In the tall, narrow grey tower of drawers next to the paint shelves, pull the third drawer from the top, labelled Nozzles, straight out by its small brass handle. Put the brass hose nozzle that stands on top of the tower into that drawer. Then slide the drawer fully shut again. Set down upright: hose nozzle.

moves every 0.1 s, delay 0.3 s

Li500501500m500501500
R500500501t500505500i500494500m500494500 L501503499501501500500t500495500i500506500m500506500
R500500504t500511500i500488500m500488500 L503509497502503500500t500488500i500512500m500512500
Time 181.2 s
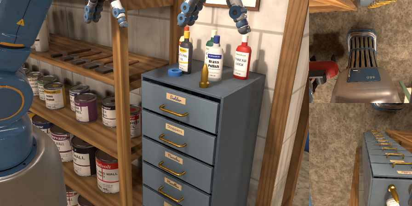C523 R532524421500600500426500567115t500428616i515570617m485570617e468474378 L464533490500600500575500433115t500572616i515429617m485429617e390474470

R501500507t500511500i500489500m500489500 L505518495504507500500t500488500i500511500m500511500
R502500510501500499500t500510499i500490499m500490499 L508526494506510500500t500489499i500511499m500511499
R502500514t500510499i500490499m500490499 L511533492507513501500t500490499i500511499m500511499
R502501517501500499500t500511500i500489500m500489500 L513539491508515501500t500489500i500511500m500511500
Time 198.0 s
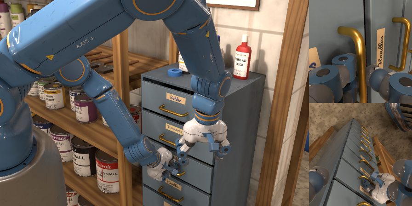C523 R532611425499599517400500494069t500453616i515545617m485545618e497502373 L514664484547571553453571447001t500514616i515491620m485490620e443563459

L499500499t500501499i500494498m500495498
Lt500501499i500494498m500495499
Lt500501499m500495500
Lt500501499i500496500
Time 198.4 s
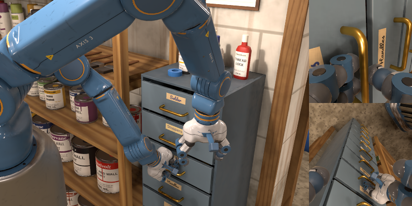C523 R532611425499599517400500494069t500453616i515545617m485545618e497502374 L514663484547570553453571447006t500518617i515490618m485489617e443562459

Li500496501m500495501
L499499500t500502500i500493501m500493501
L496494496t500503500i500490501m500490501
L491488491i500490501m500490502
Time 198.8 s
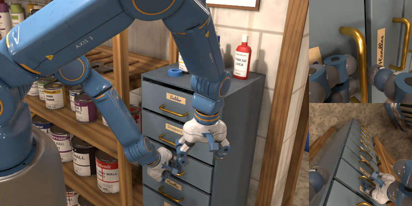C523 R532611425499599517400500494069t500453616i515545617m485545618e497502374 L514663484547571553453571447010t500519616i515487616m485487616e443562458

L484481482t500507500i500489500m500488501
L478476476t500512500i500488500m500488500
Re500500501 L475475472t500512500i500489500m500490500e503463488
L475478472
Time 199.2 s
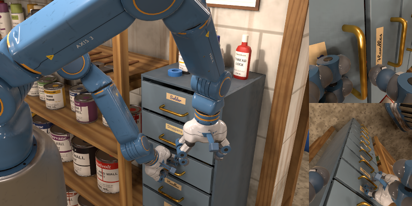C523 R532611425499599517400500494069t500453616i515545617m485545618e497502374 L511660481547570553453571447020t500521615i515479617m485478617e444558458

L480484478
L486490485i500498500
L492495492
R500500500
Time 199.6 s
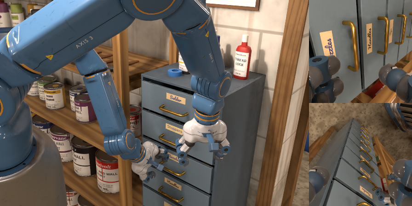C523 R532611425499599517400500494069t500453616i515545617m485545618e497502374 L501649469548570553453571447042t500533616i515468617m485468617e445542454

hold
hold
hold
hold
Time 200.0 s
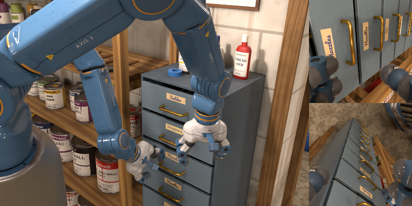C523 R532611425499599517400500494069t500453616i515545617m485545618e497502374 L498647467547571553453571447045t500534616i515467617m485467617e445538453

L500500500
L500501500
hold
hold
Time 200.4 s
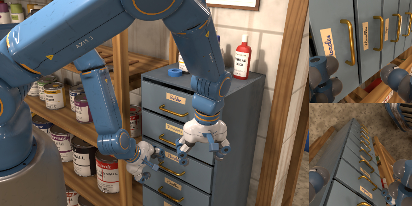C523 R532611425499599517400500494069t500453616i515545617m485545618e497502374 L498647467547571553453571447045t500534616i515467617m485467617e445538453

hold
hold
hold
hold
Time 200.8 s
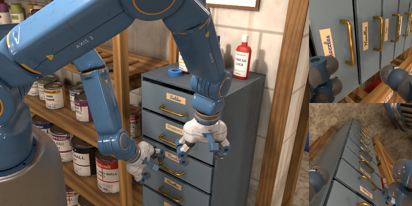C523 R532611425499599517400500494069t500453616i515545617m485545618e497502374 L498648467547571553453571447045t500534616i515467617m485467617e445539453

hold
hold
hold
hold
